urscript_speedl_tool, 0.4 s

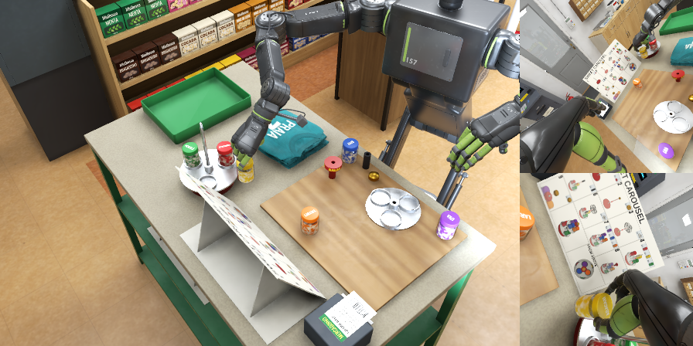R -96 983 979, -30 94 15, -45 0 -89, 28, tips 15 17 125, 15 75 125, 6 45 62, -10 43 56, -22 41 51. L 428 753 743, 0 100 0, 98 -1 21, 96, tips 15 12 123, 21 -106 124, 4 -106 125, -13 -107 122, -28 -104 102. Base. Camera 1955, -4 73 69, 100 6 0

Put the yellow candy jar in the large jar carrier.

speedl(in_tool([-0.203, 0.087, 0.054, 0.19, 0.00, 0.49]), a=5) # right
rq_move(221) # right
set_thumb([0.000, 0.000, 0.000]) # right
set_index([0.000, 0.000, 0.000]) # right
set_middle([0.000, 0.000, 0.000]) # right
set_ring([0.000, 0.000, 0.000]) # right
set_little([0.000, 0.000, 0.000]) # right
speedl(in_tool([0.001, -0.001, 0.000, 0.00, 0.00, 0.00]), a=5) # left
rq_move(0) # left
set_thumb([0.000, 0.000, 0.000]) # left
set_index([0.000, 0.000, 0.000]) # left
set_middle([0.000, 0.000, 0.000]) # left
set_ring([0.000, 0.000, 0.000]) # left
set_little([0.000, 0.000, 0.000]) # left
set_base([0.000, 0.000, 0.000])
